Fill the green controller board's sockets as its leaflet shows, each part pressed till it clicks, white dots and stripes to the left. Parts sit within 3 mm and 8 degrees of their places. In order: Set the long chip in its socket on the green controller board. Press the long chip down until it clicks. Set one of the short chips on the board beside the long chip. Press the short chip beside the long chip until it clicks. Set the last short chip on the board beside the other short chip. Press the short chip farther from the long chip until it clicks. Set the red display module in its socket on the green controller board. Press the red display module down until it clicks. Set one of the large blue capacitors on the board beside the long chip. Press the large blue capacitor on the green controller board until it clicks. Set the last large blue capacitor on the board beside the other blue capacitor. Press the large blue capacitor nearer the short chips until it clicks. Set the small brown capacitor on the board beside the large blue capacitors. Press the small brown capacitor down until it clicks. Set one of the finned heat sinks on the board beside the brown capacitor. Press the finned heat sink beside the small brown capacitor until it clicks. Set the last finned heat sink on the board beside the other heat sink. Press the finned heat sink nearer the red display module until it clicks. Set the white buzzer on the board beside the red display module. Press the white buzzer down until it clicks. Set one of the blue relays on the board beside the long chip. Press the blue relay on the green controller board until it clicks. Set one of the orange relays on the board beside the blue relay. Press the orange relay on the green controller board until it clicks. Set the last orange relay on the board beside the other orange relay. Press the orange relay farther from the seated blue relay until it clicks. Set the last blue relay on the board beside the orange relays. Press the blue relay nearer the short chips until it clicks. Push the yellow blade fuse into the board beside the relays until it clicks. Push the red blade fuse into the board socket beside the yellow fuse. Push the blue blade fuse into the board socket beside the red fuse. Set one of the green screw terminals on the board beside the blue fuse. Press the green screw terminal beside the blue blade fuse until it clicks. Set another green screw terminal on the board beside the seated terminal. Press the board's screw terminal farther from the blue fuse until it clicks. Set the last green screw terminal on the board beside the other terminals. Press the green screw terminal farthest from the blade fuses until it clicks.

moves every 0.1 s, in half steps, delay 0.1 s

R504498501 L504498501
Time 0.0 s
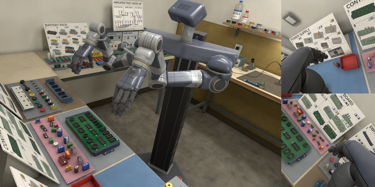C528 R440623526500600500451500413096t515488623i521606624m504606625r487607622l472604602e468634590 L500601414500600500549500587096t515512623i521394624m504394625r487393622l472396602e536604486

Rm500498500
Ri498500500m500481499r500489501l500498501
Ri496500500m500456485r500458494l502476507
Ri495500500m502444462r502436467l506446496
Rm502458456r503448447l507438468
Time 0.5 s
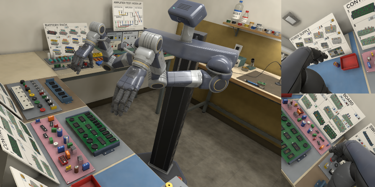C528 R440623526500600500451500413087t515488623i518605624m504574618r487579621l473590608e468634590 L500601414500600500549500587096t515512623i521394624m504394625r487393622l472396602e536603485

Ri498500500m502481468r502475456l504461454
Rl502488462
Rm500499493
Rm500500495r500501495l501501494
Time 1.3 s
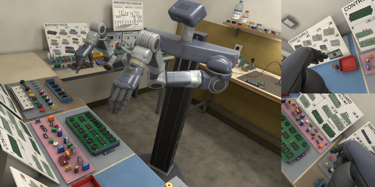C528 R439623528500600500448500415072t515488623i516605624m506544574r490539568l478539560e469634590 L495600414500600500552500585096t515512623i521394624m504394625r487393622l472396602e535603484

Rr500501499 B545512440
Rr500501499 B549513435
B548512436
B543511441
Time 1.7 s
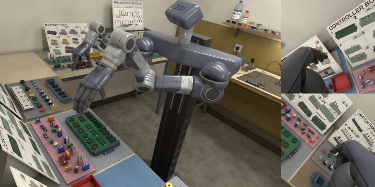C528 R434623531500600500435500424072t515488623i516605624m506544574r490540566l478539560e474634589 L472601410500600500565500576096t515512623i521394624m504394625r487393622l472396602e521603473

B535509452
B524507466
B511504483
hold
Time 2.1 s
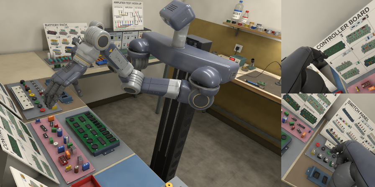C528 R430623537500600500424500435072t515488623i516605624m506544574r490540566l478539560e479634587 L448601411501600500576500565096t515512623i521394624m504394625r487393622l472396602e508603467

hold
hold
hold
hold
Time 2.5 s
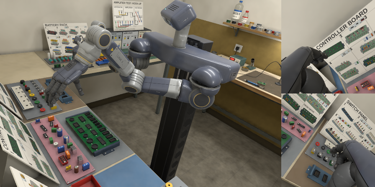C528 R431623538500600500424500435072t515488623i516605624m506544574r490540566l478539560e479634588 L449600413500600500576500565096t515512623i521394624m504394625r487393622l472396602e507603467

hold
hold
hold
hold
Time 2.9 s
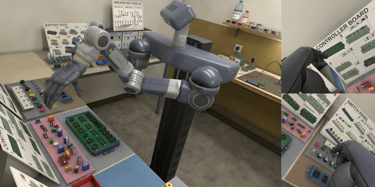C528 R430623538500600500424500435072t515488623i516605624m506544574r490540566l478539560e479634587 L448601412500600500576500565096t515512623i521394624m504394625r487393622l472396602e507603466

hold
L503498497
L504496491500500502500
L508490483497498503500e497506485
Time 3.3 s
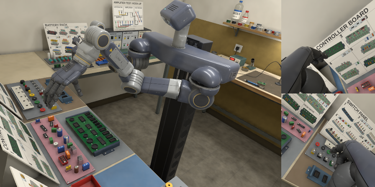C528 R430623538500600500424500435072t515488623i516605624m506544574r490540566l478539560e479634587 L448601411500600500576500565096t515512623i521394624m504394625r487393622l472396602e507603466

L509482475496496507500e495506476
L511476466496496509500e494508468
L515470456492496510500e494512460
L519466451489494514500e494518450
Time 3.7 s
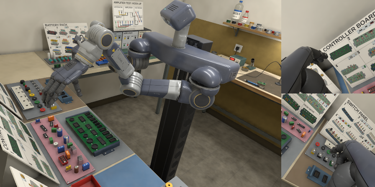C528 R431623538500600500424500435072t515488623i516605624m506544574r490540566l478539560e479634587 L449597406496600497574505567096t515512623i521394624m504394625r487393622l472396602e506604462

L521462447488494516500e496516444
L524458446486496516500e499520436
L528456447483498515500e501518427
L530454447479500514500e506520422
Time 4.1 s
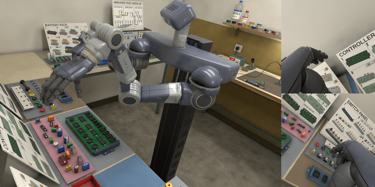C528 R431623538500600500424500435072t515488623i516605624m506544574r490540566l478539560e479634587 L453588393484598486570521568096t515512623i521394624m504394625r487393622l472396602e506608449

L531456451475502511500e513524419
L531462460474504507500e521526408
L531472468472508504500e528524406
L530484474471510500500e536526407
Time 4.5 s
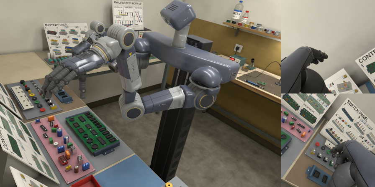C528 R430623538500600500424500435072t515488623i516605624m506544574r490540566l478539560e479634587 L459579383477592468570538561096t515512623i521394624m504394625r487393622l472396602e508613431

L530494476473512494500e547526404
L530506474475512493500e558524402
L535514469478508495500e567526408
L543516462484504501500e576524412
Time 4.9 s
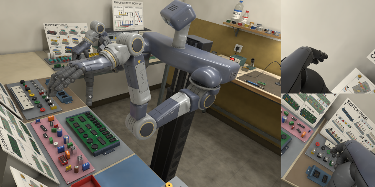C528 R430623538500600500424500435072t515488623i516605624m506544574r490540566l478539560e479634587 L465579377477584451576547546096t515512623i521394624m504394625r487393622l472396602e519619410

L548518459489502504500e583522419
L551526462493502505500e589522429
L551534470495502503500e595522436
L552546476498504500500e599520445
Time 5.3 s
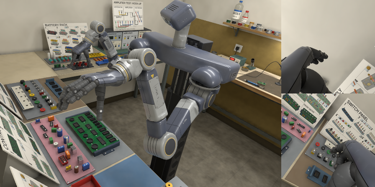C528 R431623538500600500424500435072t515488623i516605624m506544574r490540566l478539560e479634587 L475584368475579444576552540096t515512623i521394624m504394625r487393622l472396602e537624393

L553554483501504496500e602520454
L553562489505504495500e604518465
L554568495509506494500e603518475
L554574503512506492500e601518485
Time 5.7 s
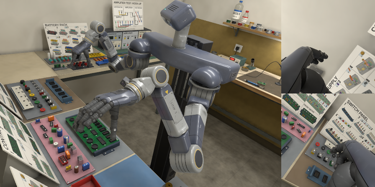C528 R431623538500600500424500435072t515488623i516605624m506544574r490540566l478539560e479634587 L486597365476581446578549538096t515512623i521394624m504394625r487393622l472396602e559628382

L555576510516506491500e595516494
L556574516518506492500e594514501
L555574522520504494500e588514508
L551570527522504494500e581514513
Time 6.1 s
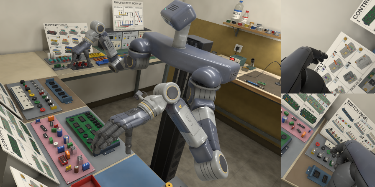C528 R431623538500600500424500435072t515488623i516605624m506544574r490540566l478539560e479634587 L497614368479588457583540540096t515512623i521394624m504394625r487393622l472396602e581632381

L549564531524504495500e572510515
L546556534524502495500e566508518
L542550535521502496500e557508520
L536544534519502496500e551508519
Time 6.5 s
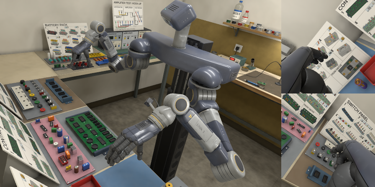C528 R431623538500600500424500435072t515488623i516605624m506544574r490540566l478539560e479634587 L507628376481594473585530544096t515512623i521394624m504394625r487393622l472396602e598635384

L532538531519502496500e543506517
L527530528517502497500e535506518
L521522525515500499500e528506514
L518516520510500500500e522504513
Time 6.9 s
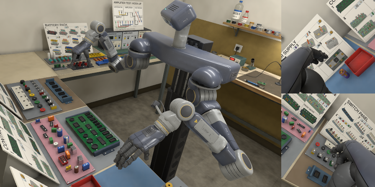C528 R431623538500600500424500435072t515488623i516605624m506544574r490540566l478539560e479634587 L513635382482597484586523546096t515512623i521394624m504394625r487393622l472396602e607637389

L513512515506500499500e516502510
L509506508504500499500e507500504
Le502500500
hold
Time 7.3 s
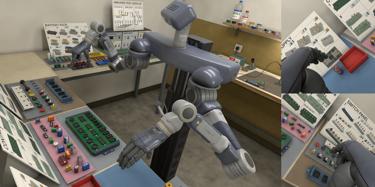C528 R431623538500600500424500435072t515488623i516605624m506544574r490540566l478539560e479634587 L516638386483598490586520547096t515512623i521394624m504394625r487393622l472396602e611638391

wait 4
L504498501
hold
hold
hold
R494494478t500508501i499492501
R484490452500498500500t500512501i499489501
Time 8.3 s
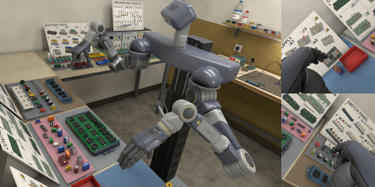C528 R430623537500600500424500435072t515488623i516605624m506544574r490540566l478539560e479634587 L516638386483598490586520547096t515512623i521394624m504394625r487393622l472396602e611637391

R473494423500496500500t500513501i500488501
R467500405500496500500t500512500i500487500e445466480
R463508394500496500500t500513500i500487500e447458481
R463516394500496502500t500513500i500487500e442470463
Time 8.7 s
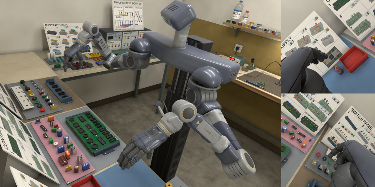C528 R424622519501600500426501433047t515504624i515588625m506544574r490540566l478539560e469629583 L516638386483598490586519547096t515512623i521394624m504394625r487393622l472396602e611637391

R464524392500496502500t500513500i500487500e441488449
R462530392500496502500t500511500i500488500e443496439
R461538394498496502500t500509500i500488500e452502439
R464546398498496502500t500508500i500495500
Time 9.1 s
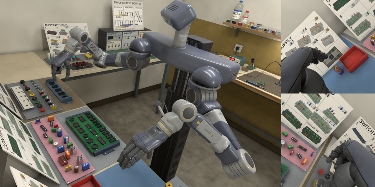C528 R415628495500600501428501430025t515519624i515573625m506543574r490540566l478539560e456624573 L516638386483598490586520547096t515512623i521394624m504394625r487393622l472396602e611637391

R467556405500496502500t500508500i500495500e469526432
R468568411500496502500t501504499i501493499
R472582420t502522493i504474491m500500498r500500498l501500498
R475592433498498502500t500505499i500494499m501500500r501500500l501500500
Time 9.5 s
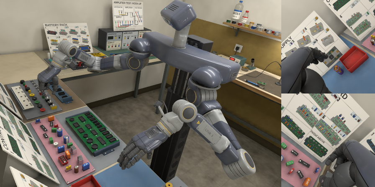C528 R408641475500600501430501428012t516527624i516565625m506543574r490540566l478539560e449628559 L516638386483598490586520547096t515512623i521394624m504394625r487393622l472396602e611637391

R482600449t501521493i502483493m500500498r500500498l500500498
R487602465t498490504i497514505m500500501r500500501l500500501e516544481
R494590482t499490503
R497570495i498513504
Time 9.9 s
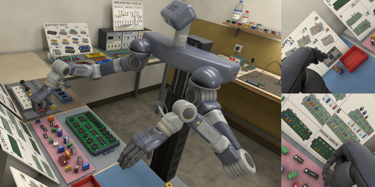C528 R404663464500600500431500428000t515537622i516556623m506544573r490540565l479539559e450637551 L516638386483598490586520547096t515512623i521394624m504394625r487393622l472396602e611637391

R500538500500498500500
hold
hold
hold
hold
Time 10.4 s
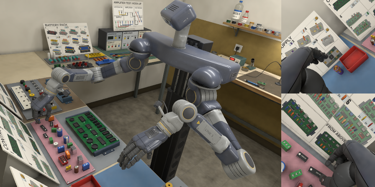C528 R404670463500600500432500427012t515528624i515565626m506544574r490540566l479539560e453641551 L516638386483598490586520547096t515512623i521394624m504394625r487393622l472396602e611637391

hold
hold
R502498502
hold
R502498502
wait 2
R502510500
R502522500
R502532502
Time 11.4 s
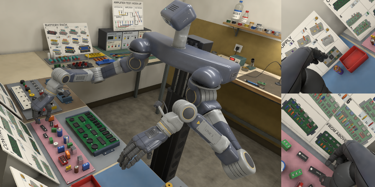C528 R404671464500600500432500427012t515528624i515565626m506544574r490540566l479539560e453642551 L516638386483598490586520547096t515512623i521394624m504394625r487393622l472396602e611637391

R502534502
R500532500
R502528500t500505500i500495500
R502520500
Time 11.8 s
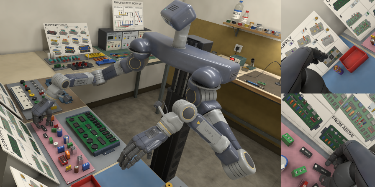C528 R403679464500600500432500427012t515528624i515565626m506544574r490540566l479539560e456645551 L516638386483598490586520547096t515512623i521394624m504394625r487393622l472396602e611637391

R502512502t500505500i501494500
Rt500505500i501494500
Ri501494500
Rt500501500i500497499
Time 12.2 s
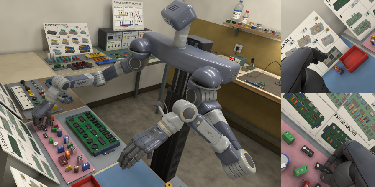C528 R403680464500600500432500427004t515533625i516561626m506544574r490540566l479539560e457647551 L516638386483598490586520547096t515512623i521394624m504394625r487393622l472396602e611637391

Rt500504498i501493497m500500499r500500499l500500499
Rt500507497i501491496m500500497r500500497l501500497
R504500501
R508480502t501508498m500500497r500500497e491488502 L502498502
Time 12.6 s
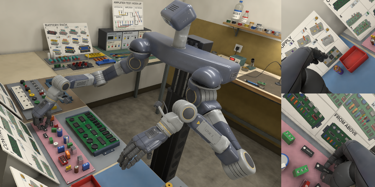C528 R403681464500600500432500427003t515533624i516559625m506544572r490540564l479539558e457647551 L516638386483598490586520547096t515512623i521394624m504394625r487393622l472396602e611637391

R519458498i501492498m500500497r500500497l500500498e487482503
R547450492500502500500m500500497l500500498e491488502
R577454486500504500500
R596464481502504500500m500500497r500500497l500501498
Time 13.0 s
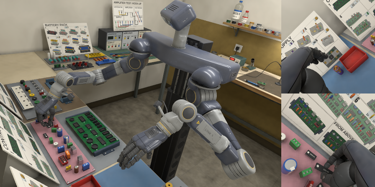C528 R411673462500600500431500428003t515533624i516558626m506544569r490540561l479539555e455645551 L516638386483598490586519547096t515512623i521394624m504394625r487393622l472396602e611637391

R607474478502504498500
R613482477502504498500e501510478
R613490479500506498500i501493498m500500497r500501499l500501499e500510473
R613494479
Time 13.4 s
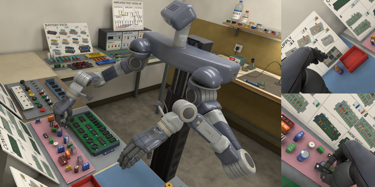C528 R431668458500600501429501430003t515533624i516558626m506544567r490540559l479540553e456647548 L516638386483598490586520547096t515512623i521394624m504394625r487393622l472396602e611637391

R613498479502504498500
R611502479502504498500r499501499l500500499
R611508477500504498500
R605514479500504500500e505514438
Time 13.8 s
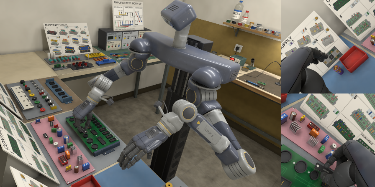C528 R458667453501600501426502433003t515534624i516558626m507544564r490541558l478541552e457651539 L516638386483598490586520547096t515512623i521394624m504394625r487393622l472396602e611637391

R596520483502504500500e507512438
R570526486e513514456
R545528491500502498500e515514479
R521518498
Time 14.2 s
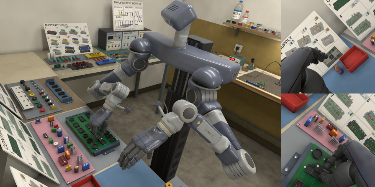C528 R476672449501600502424502435003t515534624i516558626m507544564r490542557l478541552e459654527 L516638385483598490586520547096t515512623i521394624m504394625r487393622l472396602e611637391

hold
R502500502
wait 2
R501502504498504500500
R501504504496506501500t501506498i501494498r500501500
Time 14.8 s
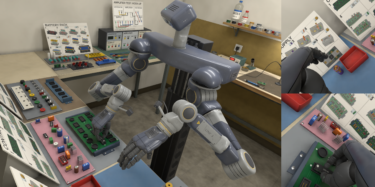C528 R478674449502600502424502435003t515534624i516558626m507544564r490542557l478541552e460655526 L516638386483598490586520547096t515512623i521394624m504394625r487393622l472396602e611637391

R502506502t500502500i500498500r500501500
R502506502t500499500i500501500r500499500
Rt500498500i500502500r500499500
Rt500497500i500503500
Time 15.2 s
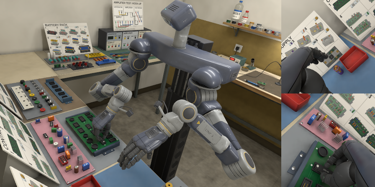C528 R478675449501600500422501437004t515533624i516559626m507544564r490542558l478541552e461656527 L516638386483598490586520547096t515512623i521394624m504394625r487393622l472396602e611637391

Rt500496500i499504500
Rt500495500i499507499m500498503r500500502l501498502
Rt500497500i499505499m500499507r500501504l501497503
R502496502i500503500r500499506l501499505
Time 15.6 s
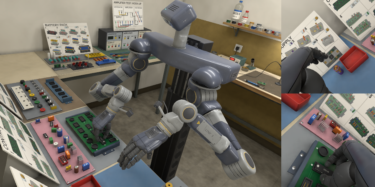C528 R478675449501600500422501437010t515529624i515564626m507544565r490541558l478540552e461656527 L516638386483598490586520547096t515512623i521394624m504394625r487393622l472396602e611637391

R502486502t500493500i500507500r500500504l500500504
R503478505m500500502
R510482510502500498500m500500502r500500502l500500502
R519490516505500497500m500500502r500500502
